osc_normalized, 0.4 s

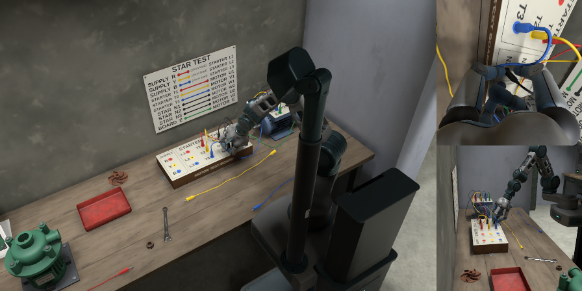R 594 13 850, 50 7 -86, 77 -50 40, 0, tips 0 -24 158, 26 0 161, 0 -24 98, -23 0 155. Base. Camera -532 624 2006, 67 -32 -67, -49 -87 -7

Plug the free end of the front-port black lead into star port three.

[0.021, 0.037, 0.107, -0.381, 0.198, -0.089, 1.00, 0.000, 0.022, -0.001, 0.015, 0.000, -0.012, 0.000, 0.000, 0.000, 0.007, 0.000, 0.004, 0.000, 0.000, 0.000]
